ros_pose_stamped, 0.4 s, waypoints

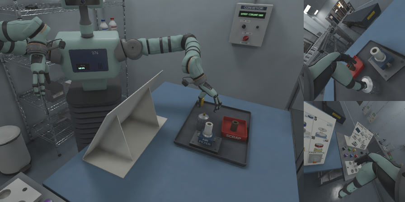R 472 -118 1134, 0 0 -100, 100 0 0, 81, tips 13 -10 103, 18 89 104, 3 89 105. L 474 522 990, 1 0 -100, -61 -79 -1, 58, tips 13 -4 104, 20 -74 105, 6 -75 105. Base. Camera 1164 127 1454, -85 17 -50, 19 98 2
right_pose: {position: {x: 0.4719, y: -0.1185, z: 1.1337}, orientation: {x: -0.707, y: -0.707, z: 0.001, w: 0.000}}
right_gripper: {position: 0.0806}
right_thumb: {thumb_x: 0.0126, thumb_y: -0.0102, thumb_z: 0.1033}
right_index: {index_x: 0.0178, index_y: 0.0890, index_z: 0.1043}
right_middle: {middle_x: 0.0034, middle_y: 0.0895, middle_z: 0.1053}
left_pose: {position: {x: 0.4739, y: 0.5217, z: 0.9896}, orientation: {x: -0.947, y: 0.321, z: -0.002, w: 0.003}}
left_gripper: {position: 0.0580}
left_thumb: {thumb_x: 0.0127, thumb_y: -0.0041, thumb_z: 0.1045}
left_index: {index_x: 0.0200, index_y: -0.0744, index_z: 0.1055}
left_middle: {middle_x: 0.0056, middle_y: -0.0749, middle_z: 0.1054}
base: {forward: 0.0000, left: 0.0000, turn_left: 0.000}

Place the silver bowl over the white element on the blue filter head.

right_pose: {position: {x: 0.4735, y: -0.1190, z: 1.1328}, orientation: {x: -0.707, y: -0.707, z: 0.001, w: 0.001}}
left_pose: {position: {x: 0.4524, y: 0.5268, z: 0.9721}, orientation: {x: -0.947, y: 0.320, z: 0.001, w: -0.001}}
left_gripper: {position: 0.0638}
left_thumb: {thumb_x: 0.0128, thumb_y: -0.0016, thumb_z: 0.1045}
left_index: {index_x: 0.0200, index_y: -0.0774, index_z: 0.1055}
left_middle: {middle_x: 0.0056, middle_y: -0.0778, middle_z: 0.1054}
